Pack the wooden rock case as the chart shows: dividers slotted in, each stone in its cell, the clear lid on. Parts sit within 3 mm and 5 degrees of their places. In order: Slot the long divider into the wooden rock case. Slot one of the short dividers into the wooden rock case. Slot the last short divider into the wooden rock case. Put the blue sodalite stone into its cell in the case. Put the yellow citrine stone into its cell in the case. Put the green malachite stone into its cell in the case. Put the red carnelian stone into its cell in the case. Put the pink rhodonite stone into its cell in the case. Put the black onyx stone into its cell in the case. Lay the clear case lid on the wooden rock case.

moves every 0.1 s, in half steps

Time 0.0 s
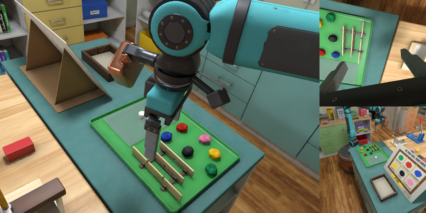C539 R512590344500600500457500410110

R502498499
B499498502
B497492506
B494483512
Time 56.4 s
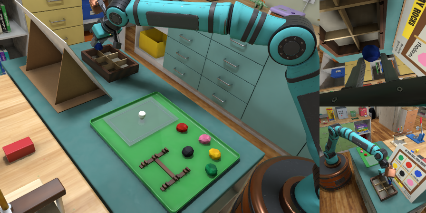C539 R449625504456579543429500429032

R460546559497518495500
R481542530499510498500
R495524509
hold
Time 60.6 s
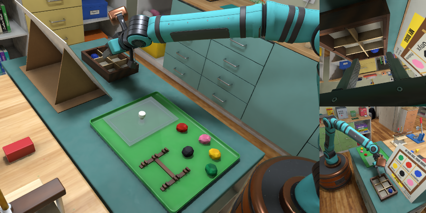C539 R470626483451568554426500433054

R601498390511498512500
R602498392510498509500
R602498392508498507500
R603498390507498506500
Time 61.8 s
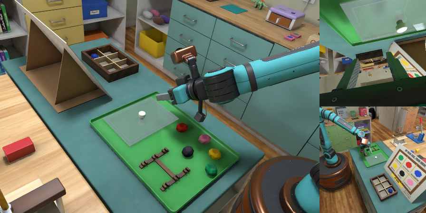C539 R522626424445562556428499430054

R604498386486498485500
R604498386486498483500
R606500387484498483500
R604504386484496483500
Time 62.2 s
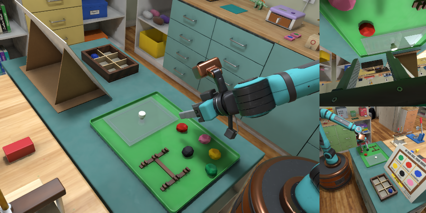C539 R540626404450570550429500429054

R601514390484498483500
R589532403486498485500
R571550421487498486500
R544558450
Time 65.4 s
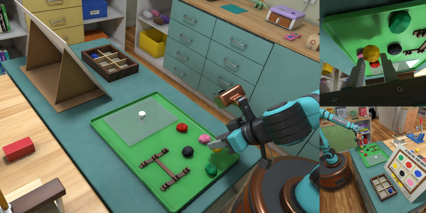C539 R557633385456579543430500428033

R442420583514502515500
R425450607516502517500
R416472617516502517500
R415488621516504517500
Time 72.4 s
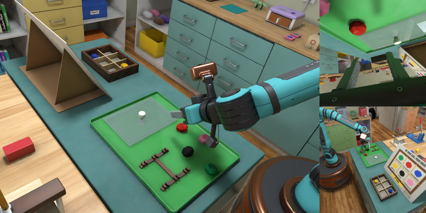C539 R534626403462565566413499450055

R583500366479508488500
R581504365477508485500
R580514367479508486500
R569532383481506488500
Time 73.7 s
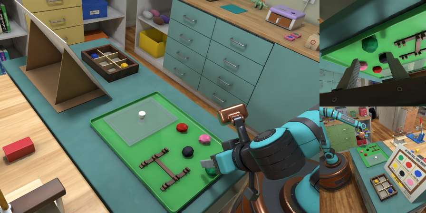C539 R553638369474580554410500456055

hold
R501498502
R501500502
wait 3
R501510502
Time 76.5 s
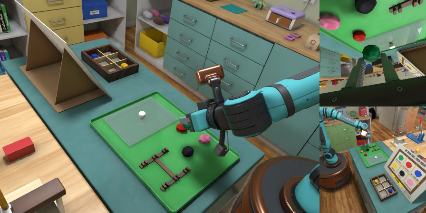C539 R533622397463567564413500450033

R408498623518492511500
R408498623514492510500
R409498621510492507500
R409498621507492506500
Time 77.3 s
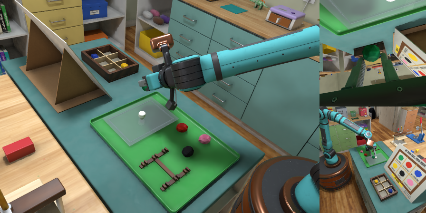C539 R501622439454562564419500441033

R412498618490492493500
R412498618488492492500
R412498616486492490500
R412498616484492489500
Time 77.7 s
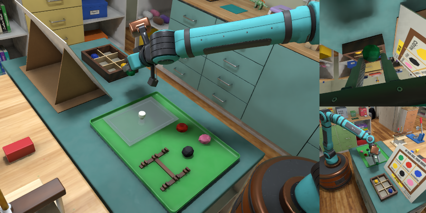C539 R488622458455569557421500438033

R412502616485494487500
R413508614485494487500
R422524602486494490500
R436538585490494493500
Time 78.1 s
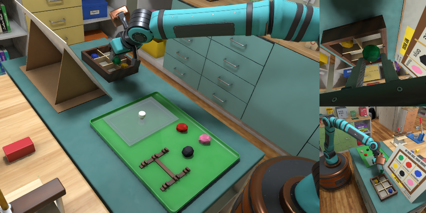C539 R473624478459578548424500435033

R462544553493496494500
R480540525
R496526507
hold
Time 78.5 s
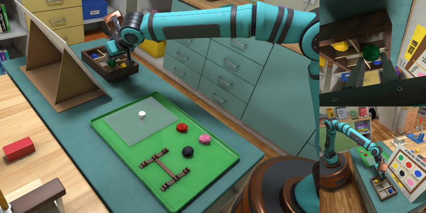C539 R467632485460580545425500434033

hold
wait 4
R503494497
hold
hold
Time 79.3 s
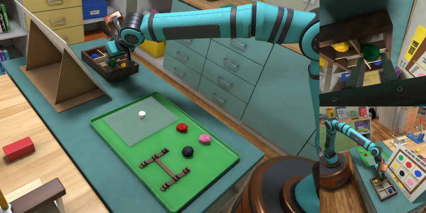C539 R467632485460580545425500434033

hold
hold
R501510498
R501522496
R501538496
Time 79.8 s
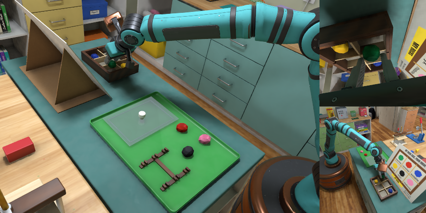C539 R467634485460580545425500434033

R502540499
R502534499
R502524499
hold
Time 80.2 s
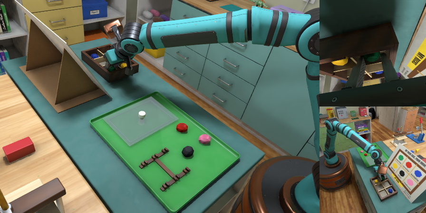C539 R467641485460580545425500434033

R502502499
hold
R502496499500500500510
R502496499500500500506
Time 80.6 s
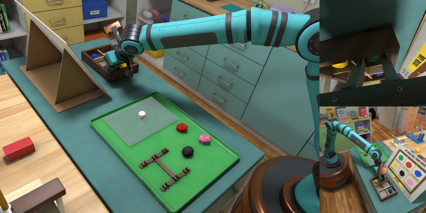C539 R467642485460580545425500434040

hold
hold
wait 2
R502478499
R502460499
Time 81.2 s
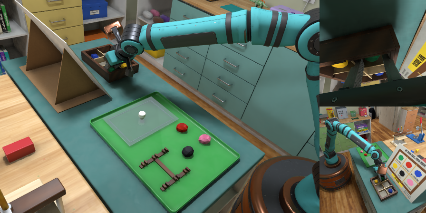C539 R467642485461580545425500434039

R510432488501496502500
R524418476503492503500
R549424446505482506500
R573442419508476509500
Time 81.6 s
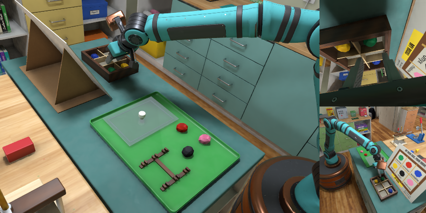C539 R469631483458579545427500432039

R590470399509468511500
R596484391509464513516
R599494389507460510500
R599496389505460510500
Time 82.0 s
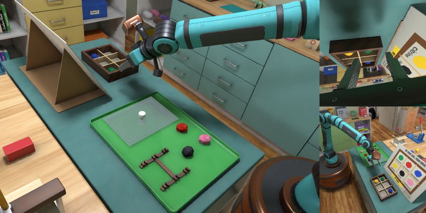C539 R486626463443573538444500417055

R599498387502458507500
R599500387501456504500
R601498388498454499500
R601498388499454496500
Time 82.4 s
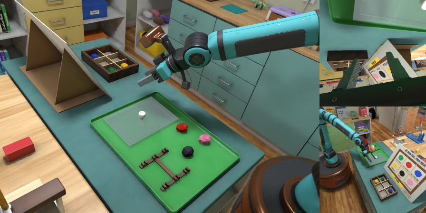C539 R501626446434570526464500407055

R600496385496454493500
R601500383497456489500
R601504381496458486500
R600514385498462485500
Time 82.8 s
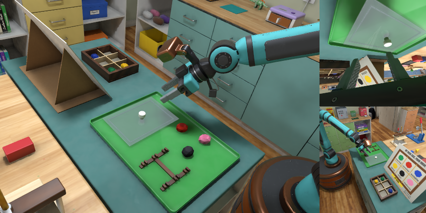C539 R520626423433574505493501400055

R587532400498466485500
R568550422500472487500
R541556452499480489500
R520550475
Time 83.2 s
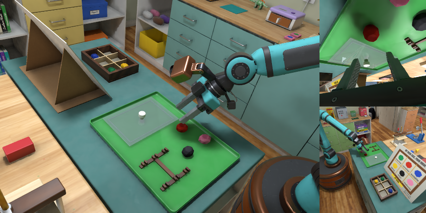C539 R532632409438579495509501400055

R507530492
R502512499
hold
hold
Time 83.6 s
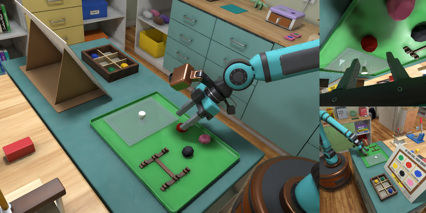C539 R534638407440580493512500401055

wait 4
R502498501
hold
hold
R502512501
R504524501
R504530501
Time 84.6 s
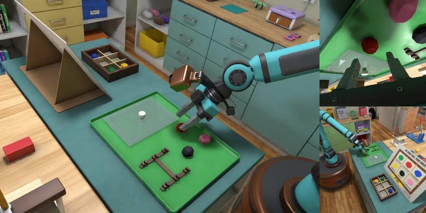C539 R534639407440580493512500401055

R502524499
hold
hold
hold
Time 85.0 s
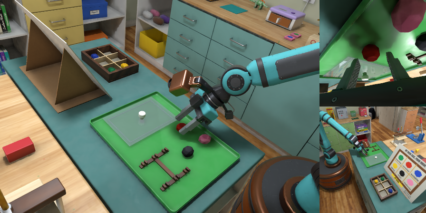C539 R534643407440580493512500401055

R502498501500498500460
R502498501500500500460
R502498501500500500460
R502498499500500500468
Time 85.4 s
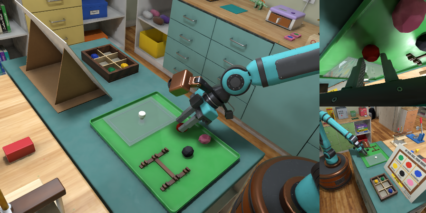C539 R534643407440580493512500401032

R502494499
R502480499
R499458502499502502500
R490426512499508504500
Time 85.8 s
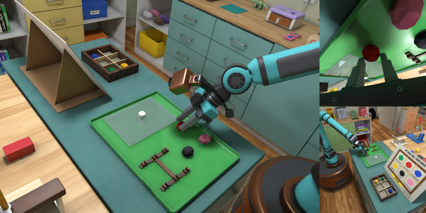C539 R534640407440580492512500401032

R478402527500514508500
R453404555499522510500
R428422583500526513500
R408454602500530513500
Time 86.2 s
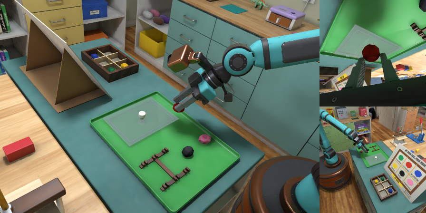C539 R527625416436577499501500400032

R401476613502534513500
R400490615502536513500
R399496617502538513500
R399498617504538509500
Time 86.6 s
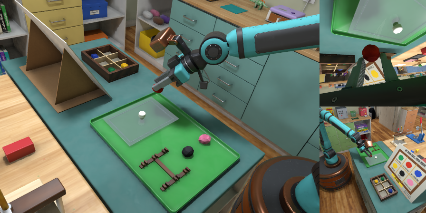C539 R509622436432572513481499402032

R400498615502540507500
R398496614501540502500
R401496613502540501500
R401496613501538496500
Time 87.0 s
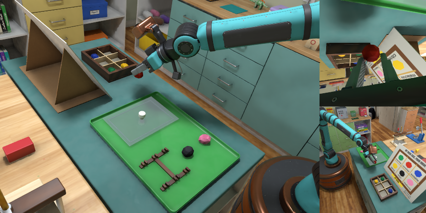C539 R492622456436571529458499409032

R403496613500538494500
R403496611496536493500
R402498609494534492500
R404502609494532492500
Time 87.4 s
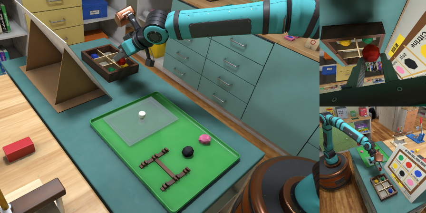C539 R475622477447575540440499420032

R404508608494530492500
R416524596494526492500
R430536577496520493500
R456544550497514495500
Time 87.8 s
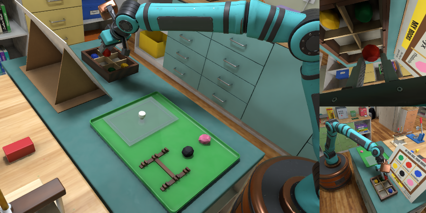C539 R459627494458579544427500431032

R478540525
R496524507500504500500
hold
R502500499
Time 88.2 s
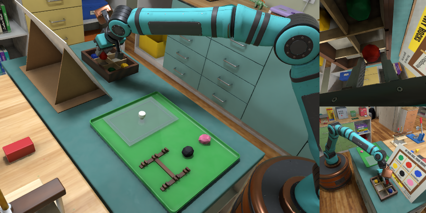C539 R457632498460580545425500434032

hold
hold
R501510498
R501522498
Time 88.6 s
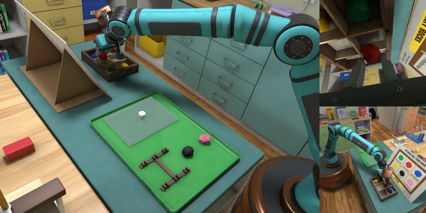C539 R457633498461580545425500434032

R501536498
R502540499
R505534497
R502524499
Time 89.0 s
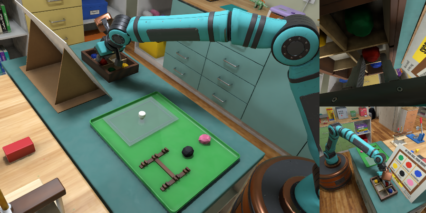C539 R456641498461580545425500434032

R502510499
hold
hold
R502496499500500500510
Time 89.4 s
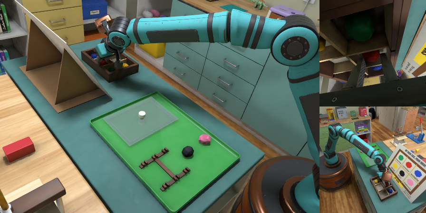C539 R456642498461580545425500434032

R502496499500500500506
hold
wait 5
R503496497
hold
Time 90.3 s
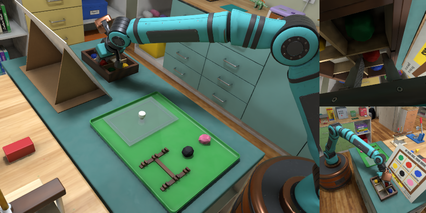C539 R456642498461580545425500434038

hold
hold
R502478499
R503460497
R511432491501496502500
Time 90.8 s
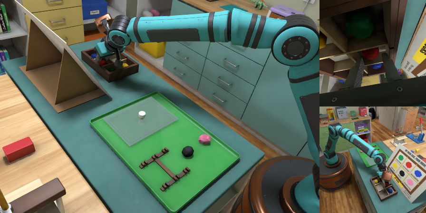C539 R457639497461580545425500434038

R523418478503494503500
R550422450505488506500
R575442422505482506500
R594468405506478508500
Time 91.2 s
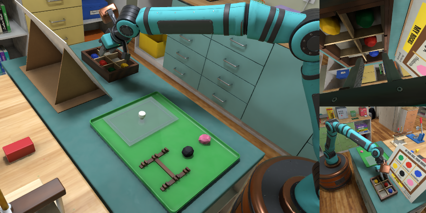C539 R463627490456578544429500429038

R600482398506474508516
R601494396506474508500
R601498396506472508500
R601498396504470507500
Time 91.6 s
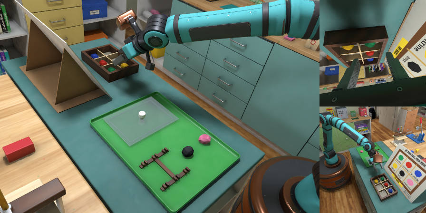C539 R478626474447574541439500420054

R602498394504468507500
R603496395503466505500
R604498393501466502500
R604498393499466502500
